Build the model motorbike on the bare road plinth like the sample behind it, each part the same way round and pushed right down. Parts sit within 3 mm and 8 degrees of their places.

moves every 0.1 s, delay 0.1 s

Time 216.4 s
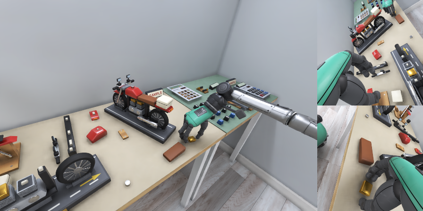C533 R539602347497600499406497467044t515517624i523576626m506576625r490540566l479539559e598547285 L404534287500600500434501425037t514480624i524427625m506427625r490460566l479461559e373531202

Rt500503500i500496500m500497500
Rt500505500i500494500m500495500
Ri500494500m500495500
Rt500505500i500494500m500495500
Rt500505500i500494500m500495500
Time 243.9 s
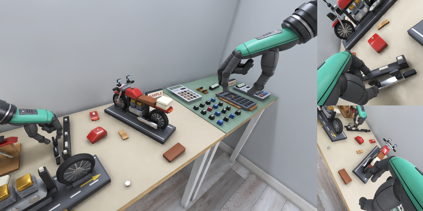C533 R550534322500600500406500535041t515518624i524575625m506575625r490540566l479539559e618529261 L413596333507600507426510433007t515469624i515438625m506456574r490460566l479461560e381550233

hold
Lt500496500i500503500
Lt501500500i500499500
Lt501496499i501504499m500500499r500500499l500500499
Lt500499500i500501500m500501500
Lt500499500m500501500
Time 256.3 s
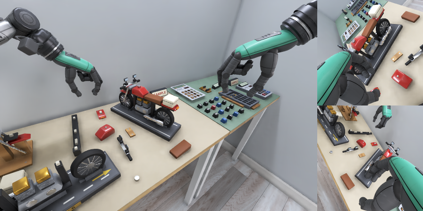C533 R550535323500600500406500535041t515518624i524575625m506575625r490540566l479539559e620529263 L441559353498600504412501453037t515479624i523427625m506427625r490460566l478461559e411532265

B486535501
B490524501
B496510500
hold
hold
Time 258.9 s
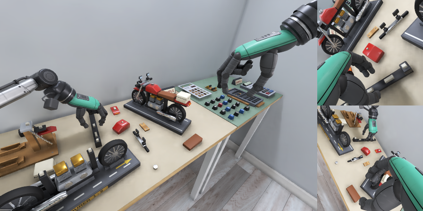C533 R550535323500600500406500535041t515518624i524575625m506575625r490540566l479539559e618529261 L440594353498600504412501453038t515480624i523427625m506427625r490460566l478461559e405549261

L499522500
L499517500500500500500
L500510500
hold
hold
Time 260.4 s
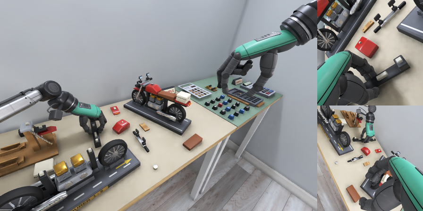C533 R550535323500600500406500535041t515518624i524575625m506575625r490540566l479539559e618529261 L440603354499600504412501452019t515471625i524438626m506437625r490460566l479461559e406553261

Lt502479493i499509496m500507496r500500497l501500497
Lt503473490i498512495m499511495
Lt502475490r500500497
Lt502475491i498514496m499512495r500500497l500500498
L500498499l500500498
L500493499t502476491r500500497l500499498
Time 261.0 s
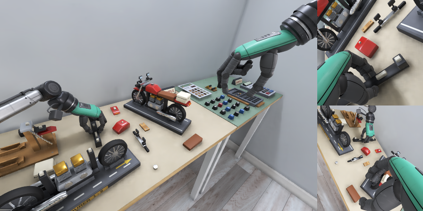C533 R550535323500600500406500535041t515518624i524575625m506575625r490540566l479539559e618529261 L440603353499600504412501452016t515469624i524438626m506438625r490460561l479460555e406553260

L500487500
L500482500r500499497l500499498
L500481500
L500488500
Li498514495r500499498l500499498
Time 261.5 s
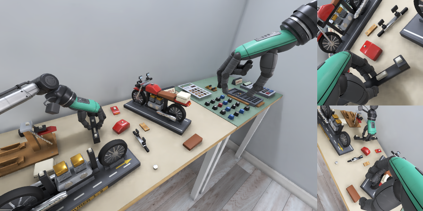C533 R550535323500600500406500535041t515518624i524575625m506575625r490540566l479539559e618529261 L440595353499600504412501452016t515469624i524438626m506437625r490459558l478459553e405550261

hold
hold
L500487499t503475491m500512495r499499499
L501474499
L501460499e497480501
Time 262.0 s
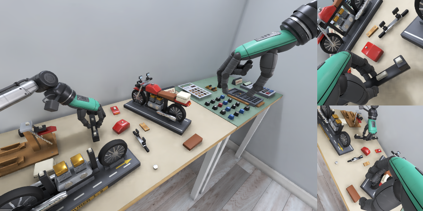C533 R550535323500600500406500535041t515518624i524575625m506575625r490540566l479539559e618529261 L440590353499600504412501452016t515469624i524438626m506437625r490458556l478458551e405548261

L501453496500498500500e495477499
L500454490500488500500e483480489
L502462483499478500500e474484479
L503474476499473500500e470487473
L504481472500471499500
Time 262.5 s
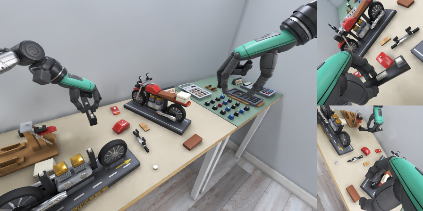C533 R550535323500600500406500535041t515518624i524575625m506575625r490540566l479539559e618529261 L441569346498600503428500430016t515469624i525438626m506437625r490458556l478458551e395538253

L505489469500470499500
L506494468500469499500
L506497469499468498500
L505498469499468498500
L505499469500468499500
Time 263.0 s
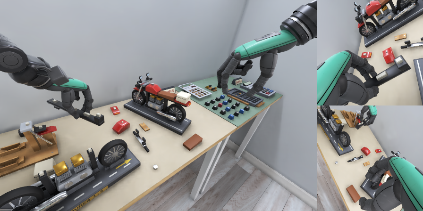C533 R550535323500600500406500535041t515518624i524575625m506575625r490540566l479539559e618529261 L443566330498600502478502402016t515469624i525438626m506437625r490458556l478458551e385534241

L505500470500468500500e498489495
L505500470499468499500t504475491i497514495r500499500
L505499469499469499500
L506500467499469500500
L505501466499470500500
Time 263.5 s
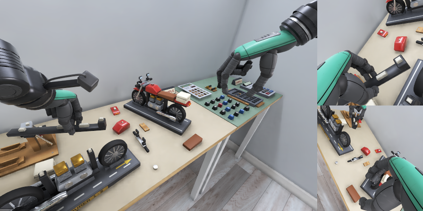C533 R550535323500600500406500535041t515518624i524575625m506575625r490540566l479539559e618529261 L445566315499600502531502405016t515469624i524438626m506438625r490457556l478458551e385530240

L505501468499473500500
L505502470499477500500e508489509
L505505476499484500500e505484504
L503506482499490500500e504485501
L502504490499495500500e503491501
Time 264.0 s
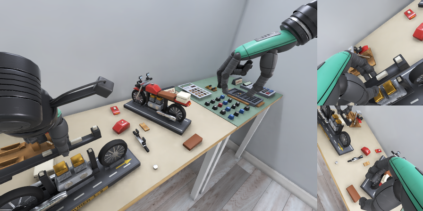C533 R550535323500600500406500535041t515518624i524575625m506575625r490540566l479539559e618529261 L448568300499600503566503425016t516469624i524438626m506438625r490457556l478458551e387524243

hold
L500500500
hold
L500500500499500500500
L500501500
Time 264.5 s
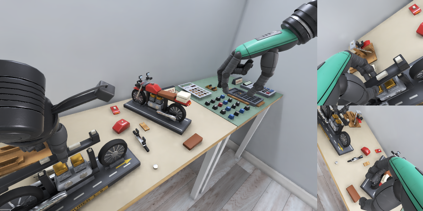C533 R550534323500600500406500535041t515518624i524575625m506575625r490540566l479539559e618529261 L448569298499600502568502427016t516469624i524438626m506438625r490457556l478458551e388523243

L500503500499500501500
L500504500499501501500
L499504500
L499504499499500500500
L500504499
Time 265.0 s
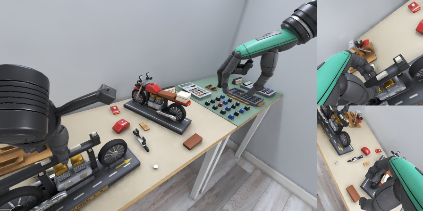C533 R550535323500600500406500535041t515518624i524575625m506575625r490540566l479539559e618529261 L448571298498600501568502426016t516469624i524438626m506438625r490457556l478458551e388524243

L500503500
L500503500
L500503500
L500503500
hold
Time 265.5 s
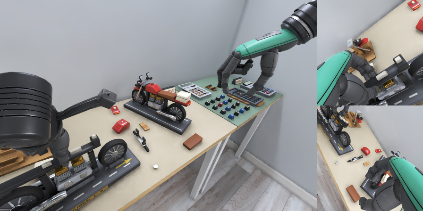C533 R550535323500600500406500535041t515518624i524575625m506575625r490540566l479539559e618529261 L448572298498600500568501426016t515469624i524438626m506438625r490457556l478458551e388525244

hold
L500501500t504471488i497516493m499513494
L500504500t505466485i497519492m499516493
L500506500t505465484m499516492
L500506499
L500506499
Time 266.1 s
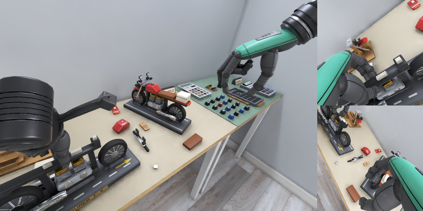C533 R550535323500600500406500535041t515518624i524575625m506575625r490540566l479539559e618529261 L448574298498600500568501426015t515469624i524439625m506438625r490457556l478458551e388526244

L500507500
L500508500
L500509500
hold
L500507500
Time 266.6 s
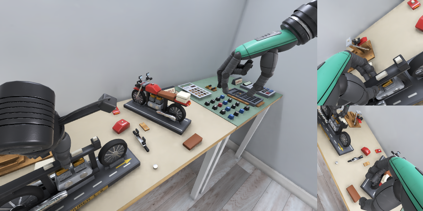C533 R550535323500600500406500535041t515518624i524575625m506575625r490540566l479539559e617529261 L448575299498600501568502427015t515469624i524439625m506438624r490457556l478458551e388526244

L500508500
L500509500
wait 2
L499505500
L499501500t503473489i497513495m500512495
L499501500t501490498i499505499m500504499
Lt500501500i500499500m500499500
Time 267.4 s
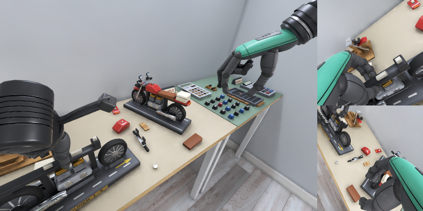C533 R550535323500600500406500535041t515518624i524575625m506575625r490540566l479539559e617529261 L448574298498600500568501426016t515470624i524439625m507438625r490457556l478458551e388526244

hold
Lt500501500i500498500m500498500
Lt500501500i500498500m500498500
Lt500505500i500494500m500494500r500501501l500501501
Lr500502504l500500503
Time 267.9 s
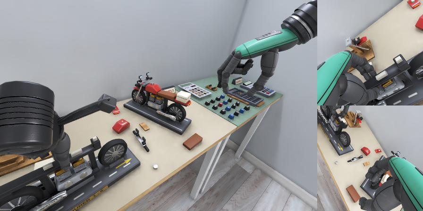C533 R550534323500600500406500535041t515518624i524575625m506575625r490540566l479539559e618529261 L447575298498600500568501426026t515475625i524433625m506433625r490458557l478459552e388526244

Lm500497500l501502505
Lt500500499r500501507l500501503
L500498500t500501500i500497500m500498501l501502504
L500488500500501500500t500506500i500493500m500493501r500500504l501501504
L497479502500504500500r500500502l501501503
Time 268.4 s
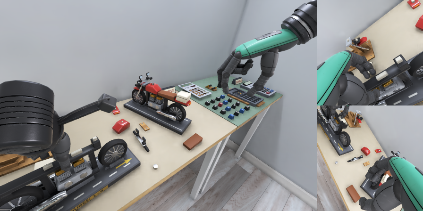C533 R550534323500600500406500535041t515518624i524575625m506575625r490540566l479539559e618529261 L447573298498600500567501426034t515478624i524428625m506429626r490460564l479461558e388525243

L487481508500512500500t500504500
L476487515500522500500r500500501l500500501
L469494519500528499500e477509460
L468498520500531499500e480510460
L469500519500532499500e484510463
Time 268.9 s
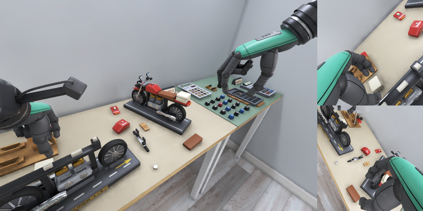C533 R550535323500600500406500535041t515518624i524575625m506575625r490540566l479539559e618529261 L436567306499600500533500406043t515482624i524424625m506424626r490460566l478461560e379528228

L470501519500533499500
L471500519500533499500
L471500518500534499500
L471500518500534499500
L471500519501533500500
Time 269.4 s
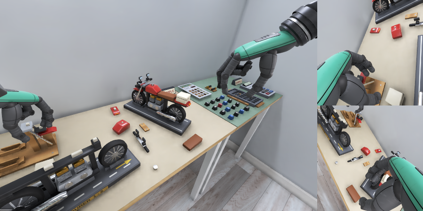C533 R550535323500600500406500535041t515518624i524575625m506575625r490540566l479539559e618529261 L418567317500600499466499406043t515482624i524424625m506424626r490460566l478461560e375533219

L470500520501533500500
L470501519500532500500
L471502519500529500500
L472502518500525500500e512499529
L477504514500518501500
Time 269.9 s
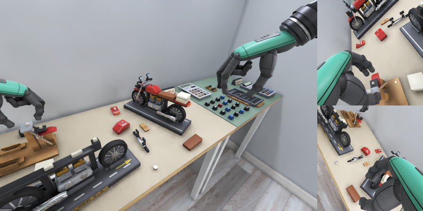C533 R550535323500600500406501535041t515518624i524575625m506575625r490540566l479539559e618529261 L403568327500600499423499436043t515482624i524424625m506424626r490460566l478461560e380534232

L484506510500511501500
L492505505500505500500
L497502501
hold
hold
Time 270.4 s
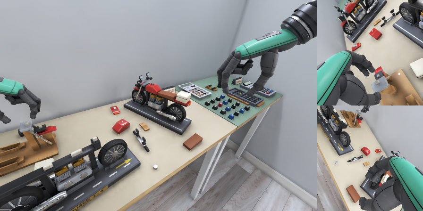C533 R550535323500600500406500535041t515518624i524575625m506575625r490540566l479539559e618529261 L400569329500600499419499441043t515482624i524424625m506424626r490460566l478461560e382535237

L500509500501500501500
L500518501
L500520500501500501500
L500516500
L500509500
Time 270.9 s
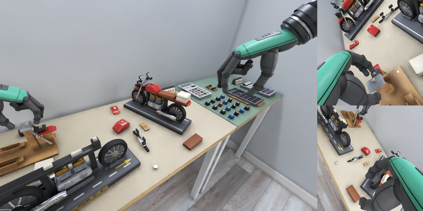C533 R550535323500600500406500535041t515518624i524575625m506575625r490540566l479539559e618529261 L400577330498600500419499441043t515482624i524424625m506424626r490460566l478461560e381537236

hold
hold
Lt500497500i500503500m500504499
Lt500495500i500505500m500506499
Lt500495500i500505500
Lt500495500i500505500m500505500
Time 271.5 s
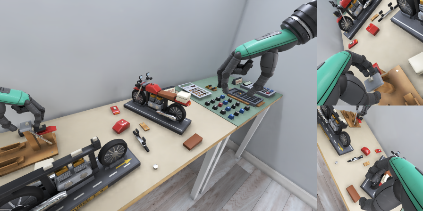C533 R550535323500600500406500535041t515518624i524575625m506575625r490540566l479539559e618529261 L400578330498600501419499441035t515479624i524428625m506429625r490460566l478461560e381538236

Lt500496500i500505500m500504500
Lt500496500i500505500m500504500
Lt500496500i500505500m500504500
Lt500496500i500505500m500504500
Lt500496499i499503499m500501499
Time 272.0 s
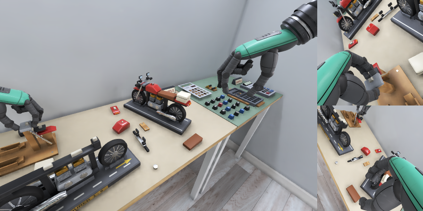C533 R550535323500600500406500535041t515518624i524575625m506575625r490540566l479539559e618529261 L400577330498600501419499441024t515474625i524435626m506434625r490460566l478461560e381538236

Lt501485496i498507498m500506498r500500498l500500498
Lt502475491i498512496m499511495r500500497l501500497
Lt503473490i498514495m499512495
Lt503473490i498515495m499513495r500500497l501499497
Lr500500497
L500499499l501499498
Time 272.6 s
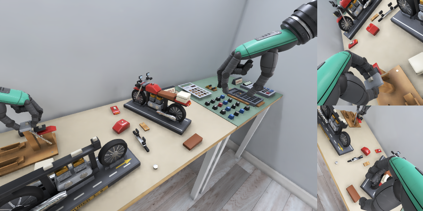C533 R550535323500600500406500535041t515518624i524575625m506575625r490540566l479539559e618529261 L400578330498600501419499441021t515471624i524435625m506435625r490460562l479460555e381538236

L500493499r500500497l500500498
L500485500
L500476500r500499497l500500498
L500472499
L500472500
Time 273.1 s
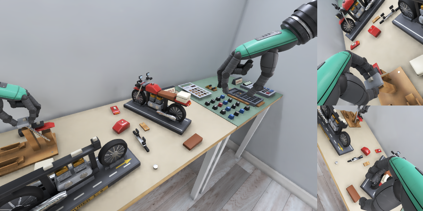C533 R550535323500600500406500535041t515518624i524575625m506575625r490540566l479539559e618529261 L400570330498600501419499441021t515471624i523435625m506435625r490459558l479460553e382535236

L501477500r500499498l500499499e503489504
L501487500
hold
L500500499r499499499l500499499
hold
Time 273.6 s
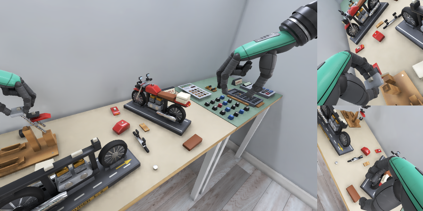C533 R550535323500600500406500535041t515518624i524575625m506575625r490540566l479539559e618529261 L400563330498600501419499441021t515471624i523435625m506435625r490458556l478459551e382533237

hold
hold
L500488500
L501475500
L508461497
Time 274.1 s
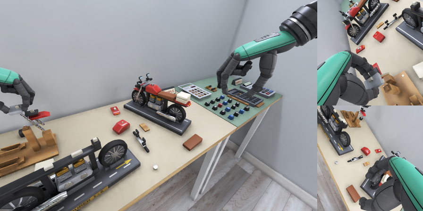C533 R550535323500600500406500535041t515518624i524575625m506575625r490540566l479539559e618529261 L400556330498600500419499441021t515471624i523435625m506435625r489457556l478458551e383531238

L518456494
L534462490500499500500e501485497
L548475486500498499500e497489492
L555487483500497499500e495495489
L557497483500497499500e496498492
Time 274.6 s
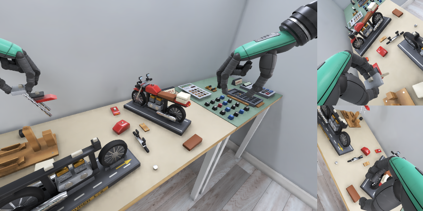C533 R550535323500600500406500535041t515518624i524575625m506575625r490540566l479539559e618529261 L423541323499600501421499439021t515471624i523435625m506435625r489457556l478458551e383525236

L558498483500497499500
L559501482500497499500
L559501483500497500500
L557503483500498500500e506491507
L550511485500498499500
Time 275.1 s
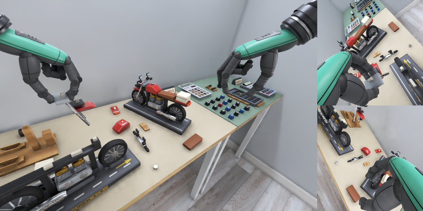C533 R550535323500600500406500535041t515518624i524575625m506575625r490540566l479539559e618529261 L451542314498600501424499435021t515471624i523435625m506435625r489457556l478458551e384522237

L539520488500498499500
L523524493
L509522497
L502514499
hold
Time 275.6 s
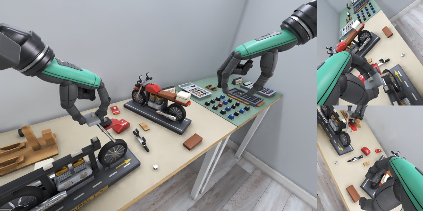C533 R550535323500600500406500535041t515518624i524575625m506575625r490540566l479539559e618529261 L463553311499600501425500434021t515471624i523435625m506435625r489457556l478458551e385524239

hold
hold
L499511500
L499522500
L500525500
L500520500t502474490m500513494r500499500e498505498
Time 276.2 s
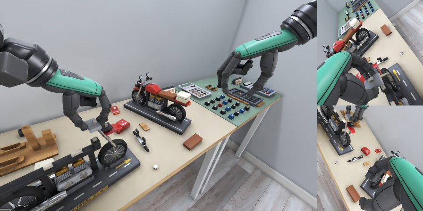C533 R550535323500600500406500535041t515518624i524575625m506575625r490540566l479539559e618529261 L463560311499600501425500434021t515471624i523435625m506435625r489457556l478458551e384527238

L500512500
hold
hold
hold
hold
L500500500500499500500
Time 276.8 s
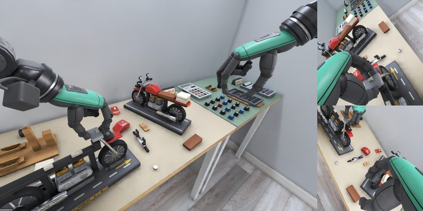C533 R550535323500600500406500535041t515518624i524575625m506575625r490540566l479539559e618529261 L463564311499600501425500434021t514471624i524436625m507435625r490457556l478458551e384528238

L500502500
L500503500499499500500
L500503500
L500503500
L500503499
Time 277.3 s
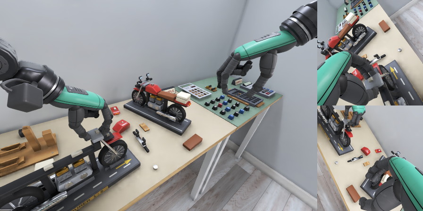C533 R550535323500600500406500535041t515518624i524575625m506575625r490540566l479539559e618529261 L463565311499600500426499433021t514471624i524436625m507435625r490457556l478458551e384528238

L500503499
L500503500
hold
hold
L500503500t504468487i498517494m499516493
